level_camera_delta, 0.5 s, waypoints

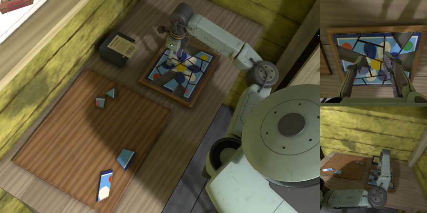R 158 1183 897, 0 100 0, 50 0 86, 52. Base. Camera 1267, 8 87 48, 100 -9 0

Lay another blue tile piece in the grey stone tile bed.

R390452434500552500500 B500500500
